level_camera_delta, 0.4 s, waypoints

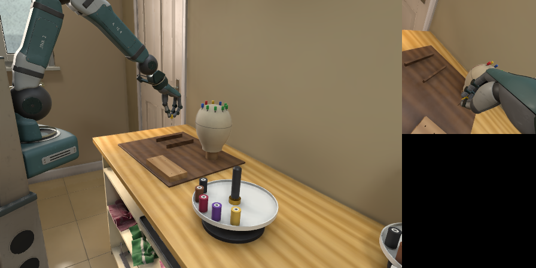R -117 285 1108, 0 100 0, 78 0 62, 2, tips 15 39 124, 24 54 126, 7 57 125. Camera 1308, 1 32 95, 100 -3 0

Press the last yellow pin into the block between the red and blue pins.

R597388554500503500498t501514495i498494497m500495498
